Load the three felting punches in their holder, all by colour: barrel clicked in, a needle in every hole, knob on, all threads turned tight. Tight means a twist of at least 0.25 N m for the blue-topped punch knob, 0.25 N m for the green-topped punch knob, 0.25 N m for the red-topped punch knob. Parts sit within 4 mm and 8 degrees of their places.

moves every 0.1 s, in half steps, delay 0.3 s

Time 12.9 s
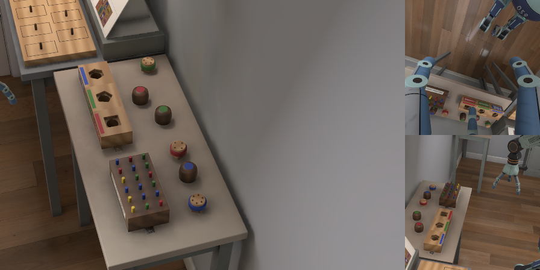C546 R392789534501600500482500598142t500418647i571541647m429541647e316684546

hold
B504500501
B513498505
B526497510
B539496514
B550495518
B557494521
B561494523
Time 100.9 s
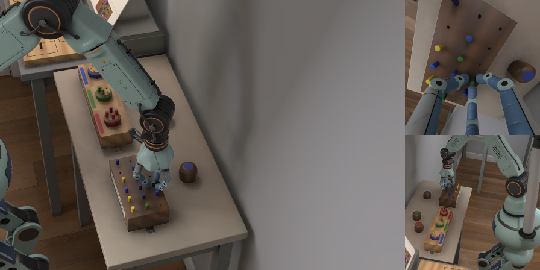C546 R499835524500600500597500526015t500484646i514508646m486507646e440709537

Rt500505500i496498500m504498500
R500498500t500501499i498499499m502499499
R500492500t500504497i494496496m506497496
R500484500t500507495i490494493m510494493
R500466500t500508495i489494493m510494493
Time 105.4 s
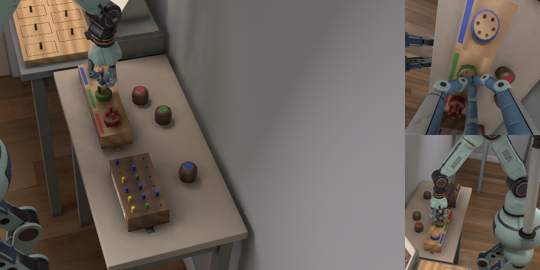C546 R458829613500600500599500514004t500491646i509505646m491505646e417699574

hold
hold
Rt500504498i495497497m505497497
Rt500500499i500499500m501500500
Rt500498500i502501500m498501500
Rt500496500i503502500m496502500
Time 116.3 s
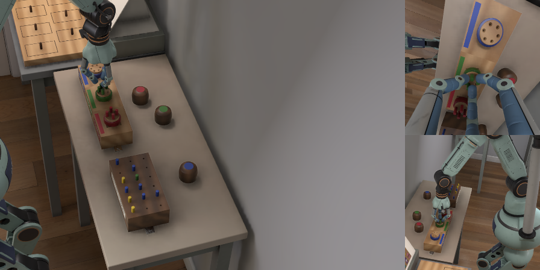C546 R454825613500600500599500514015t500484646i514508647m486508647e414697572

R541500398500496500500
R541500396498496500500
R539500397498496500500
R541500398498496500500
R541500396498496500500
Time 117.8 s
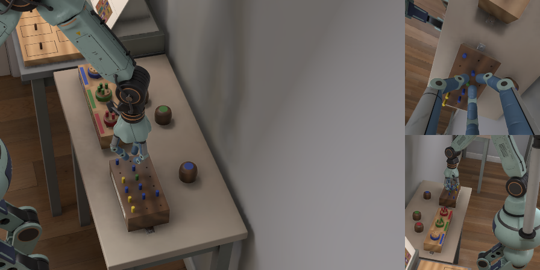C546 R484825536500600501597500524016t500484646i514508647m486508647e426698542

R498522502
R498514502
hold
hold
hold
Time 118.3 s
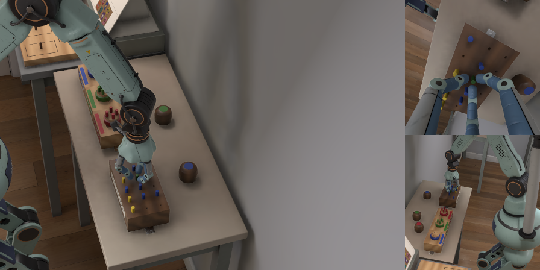C546 R487834529500600500597500526016t500484646i514508647m486508647e434704539

Rt500505500i495497500m504498500
R502498500
Rt500505500i495497500m505498500
Rt500505500i495497500m505497500
Rt500501500i499499499m505497500
Rt500502498i495497497m504497497
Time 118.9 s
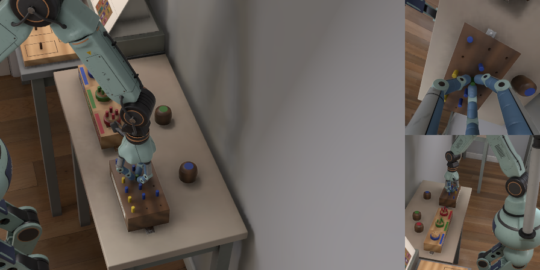C546 R487834529500600500597500526008t500488647i510506647m489506647e434704539

R500494500t500506496i491495494m508495494
R500484500m507496495
R500466500
R500452500
R500438500
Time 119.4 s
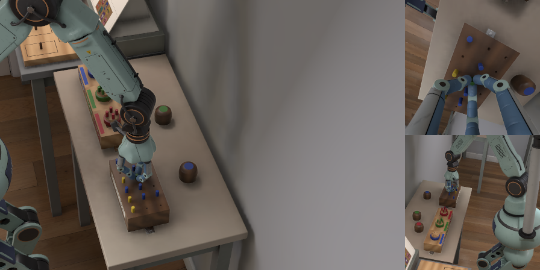C546 R487833529500600500597500526004t500489646i509505647m491505646e434704539

R500432504500502500500
R491428525500508500500
R481434552500514500500
R472460578500516500500
R468486595500518502500t500507497i490495495m509495495
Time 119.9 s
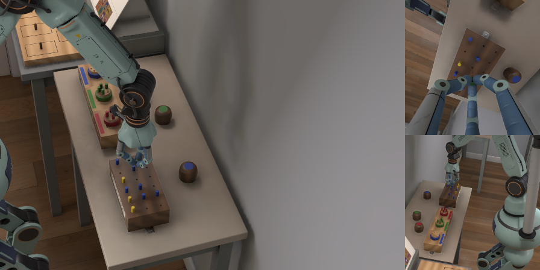C546 R487818530500600500597500524004t500489646i509505647m491505646e425697541

R466498601500518502500t500508496i489494494m510495494
R465500603500518500500
R463500603502518500500m510494494
R463500603502518500500
R465500603502518500500
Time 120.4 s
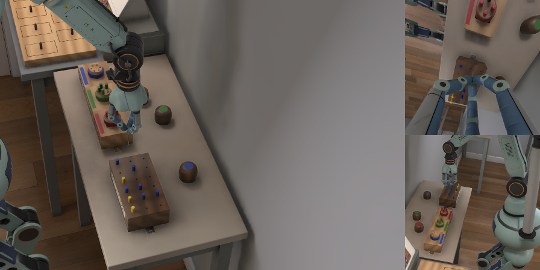C546 R479810554500600499600500509004t500490646i509504647m491505646e414691548

R466500601502518500500
R466500601502516500500
R465502603502516500500
R465502603502518500500
R466500599502518500500
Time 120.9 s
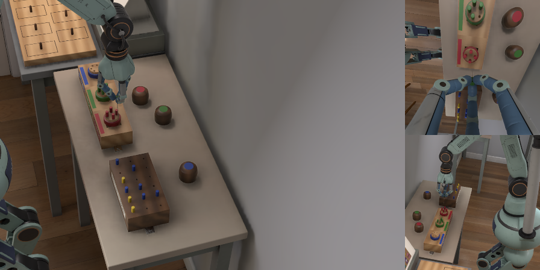C546 R469810582500600499600500492004t500490646i509504647m491505646e409690555

R471500584502518500500
R480500562500518500500
R491500533
hold
hold
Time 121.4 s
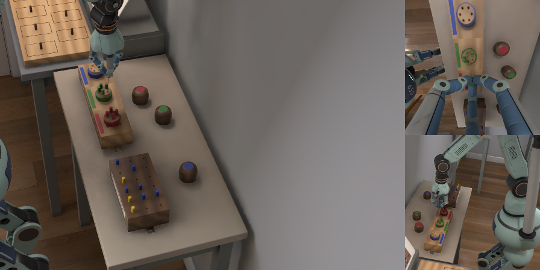C546 R460810607500600499597500475004t500490646i509504647m491505646e409692564

R500500498502500500500
hold
R500502500
R500514500
R502524498
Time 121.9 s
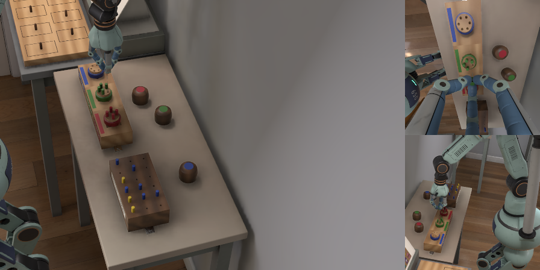C546 R459810610500600500596500472004t500490646i509504647m491505646e409692565

R502528498
R500530500
R500530500
R500528500
R500524500
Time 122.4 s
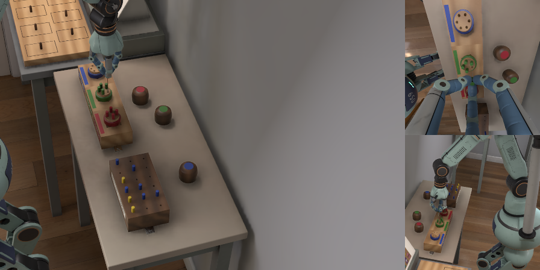C546 R460815609500600500596500472004t500490646i509504647m491505646e411694567

R500520500
R500524500
R500532500
R500530502
R500520500
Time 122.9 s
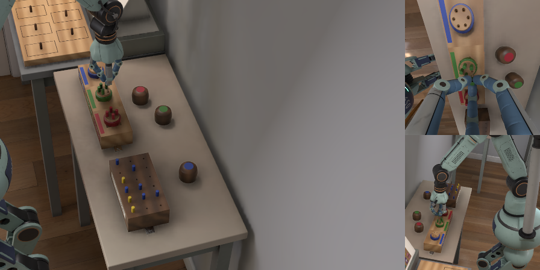C546 R460822609500600500596500472004t500490646i509504647m491505646e415696570

R498510500
hold
hold
hold
Rt500504498i494497497m505497497
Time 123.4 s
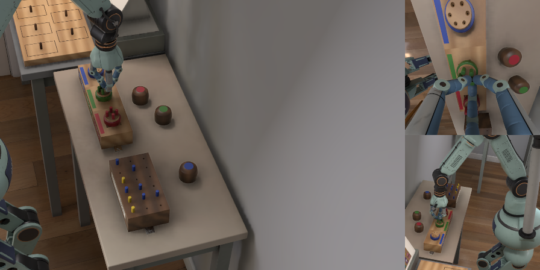C546 R459828610500600500596500472004t500490646i508504647m491505646e418699572

Rt500501500i499500500m501500500
Rt500498500i502501500m498501500
Rt500496500i504502500m497502500
Rm497502499
Ri503502500
Rt500499500m498501500
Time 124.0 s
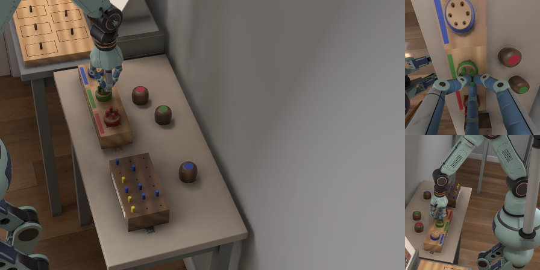C546 R459828610500600500596500472007t500488646i510506647m489506647e418699572

Rt500499500
R500492500
R500476500
R510474481
R524486446t500499500
R537498417
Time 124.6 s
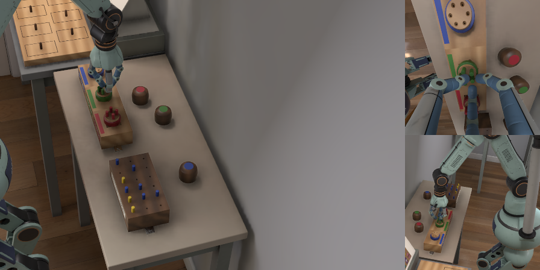C546 R460827610500600500596500472014t500485646i513508647m487508646e417699572

R544500406
R544500402
R544500400
R546500400500498500500
R547500398
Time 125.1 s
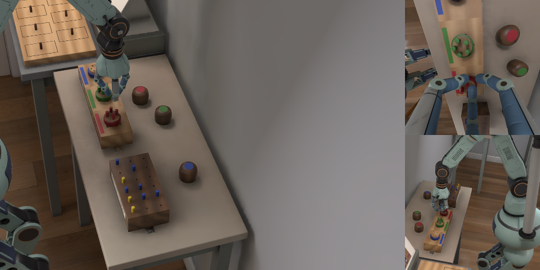C546 R467824594500600501596500472015t500484646i514508647m487508646e417696564

R546502400
R546502400498500500500
R544500402
R544500402
R544500402
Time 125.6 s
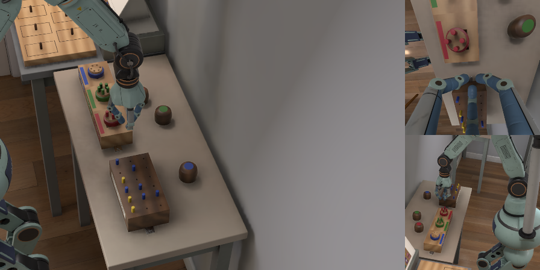C546 R479824566500600501596500473015t500484646i513508647m487508646e422697554

R544502400498498500500
R547500398
R546500402
R541512412
R532532427
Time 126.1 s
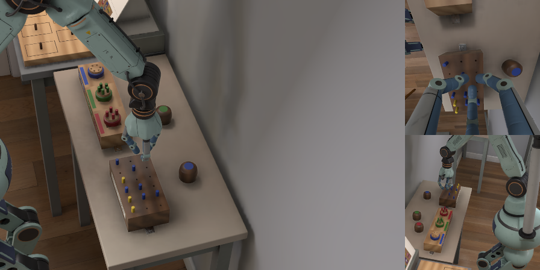C546 R491824538500600501597500474015t500484646i514508647m487508646e430700543

R521540452
R510538479
R502530498
R500522502
R500514502
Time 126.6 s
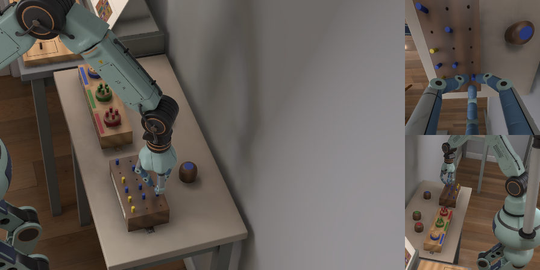C546 R501829517500600501597500474015t500484646i513508647m487508646e439709534

hold
hold
hold
Rt500504500i495497499m504498500
R498498498
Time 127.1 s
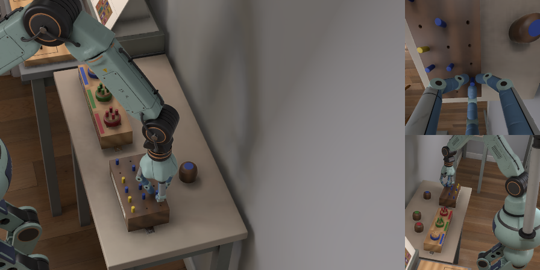C546 R501835517500600500597500474015t500484646i513508647m487508646e441711533

Rt500504500i495497500
Rt500504500i496498500m504498500
Rt500504500i500501500m504498500
Rt500502500m499500500
R500494500t500502498i494497496m504497497
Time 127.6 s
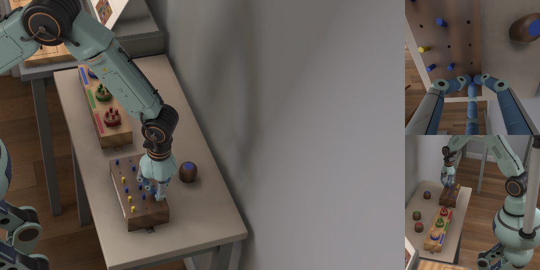C546 R501834516500600500597500474007t500488646i510505647m490506647e441711533

R500484500t500505497i489493494m508495495
R500466500
R500450500i492495496
R500438500
R500430504
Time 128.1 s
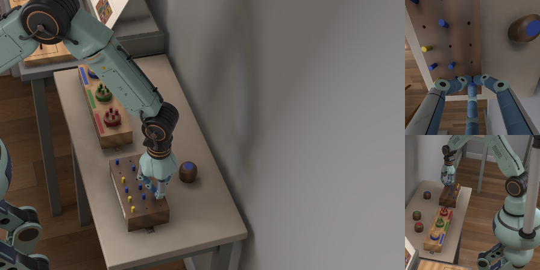C546 R501832516500600500597500474004t500490646i509505646m491505646e440710533

R492430523500498500500m508497496
R481434548500496500500
R468456573500496502500
R461484588500496502500
R458498594
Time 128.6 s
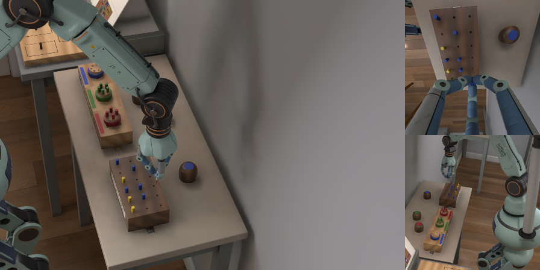C546 R500814520501600500597499475004t500490646i509504646m491505646e432702536

R456500594502496500500
R456500594502496500500
R458500594502496500500t500506497i491496496m509495495
R458500594500496500500m508496495
R458500594500496502500i490495495m509495495
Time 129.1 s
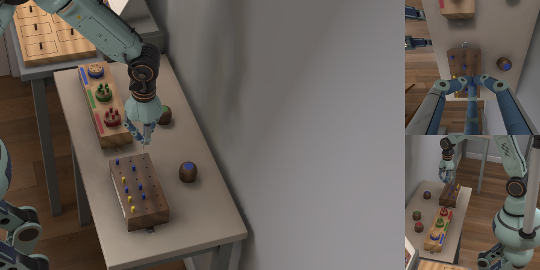C546 R489810544500600500598500479004t500490646i509504646m491505646e421695545

R458500596502496502500i491496495m508496495
R458500596502496500500i490495495m509495495
R460500596502496500500t500507496i489495494m510495494
R458500594502496500500t500508496i489494494m511495494
R458500592
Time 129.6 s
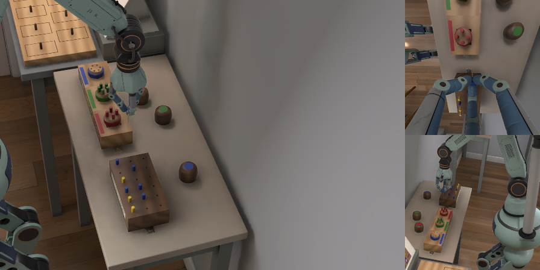C546 R477811571500600499598500483004t500490646i508505647m491505646e414692553

R458500594502496500500
R458500596
R458500596502496502500
R458500596502496500500
R458500596500496500500
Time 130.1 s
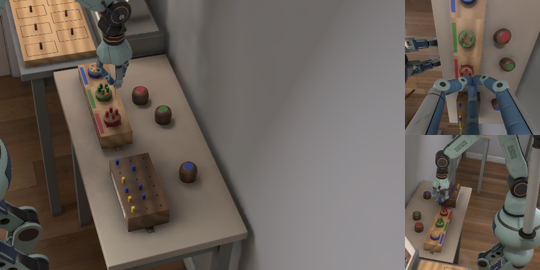C546 R466810597501600500599499486004t500490646i508504647m491505646e410691560

R458500594500496500500
R461500590502496500500
R468500575502496500500
R476500556502496502500
R487500531t500506497i490495495m509495495
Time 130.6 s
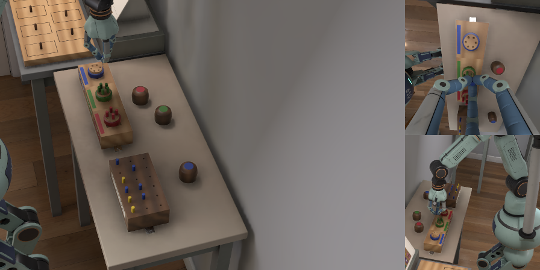C546 R454810623500600499599499490004t500490646i508504647m491505646e409694571

Rt500504498i492496496m507496496
hold
hold
R504512502
R506526505
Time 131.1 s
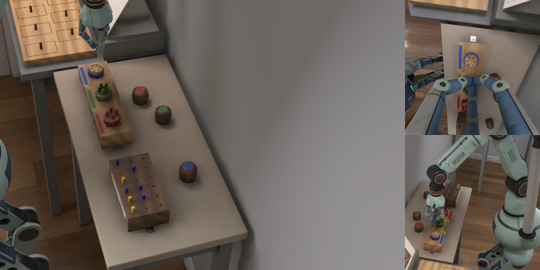C546 R450810633500600500600500492004t500490646i509505647m491505646e409696577

R504530502
R500530500
R500530500
R500530500
R498532500
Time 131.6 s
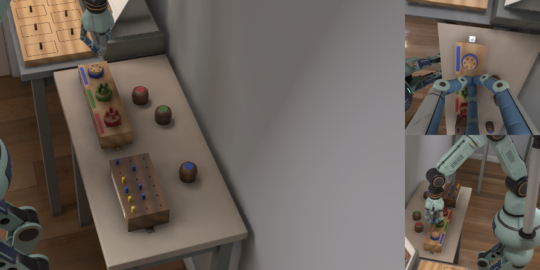C546 R451815634499600500600501492004t500490646i509505647m491505646e411698579

R498534498
R498536498
R498536498
R498528498
R500518500
